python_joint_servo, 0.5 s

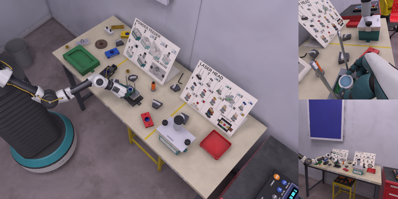R joints 26 34 68 -5 -53 103, 588 -599 109, 70 1 -72, 1 -100 0, 18, tips 15 25 124, 15 71 125, 6 44 66, -10 41 59, -22 41 54. Torso joints 390. Base. Camera -6 -1408 1503, 38 40 -84, 72 -69 0
arm.servo_j([0.462, 0.591, 1.182, -0.091, -0.919, 1.797])
arm.gripper.move(0.018)
arm.move_thumb(0.015, 0.025, 0.124)
arm.move_index(0.015, 0.071, 0.125)
arm.move_middle(0.006, 0.044, 0.066)
arm.move_ring(-0.010, 0.041, 0.059)
arm.move_little(-0.022, 0.041, 0.054)
torso.move(0.390)
base.move(0.000, 0.000, 0.000)

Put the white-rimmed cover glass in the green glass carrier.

arm.servo_j([0.506, 0.555, 1.086, -0.138, -0.860, 1.801])
arm.gripper.move(0.003)
arm.move_thumb(0.016, 0.031, 0.124)
arm.move_index(0.015, 0.065, 0.124)
arm.move_middle(0.006, 0.045, 0.066)
arm.move_ring(-0.011, 0.042, 0.059)
arm.move_little(-0.021, 0.040, 0.054)
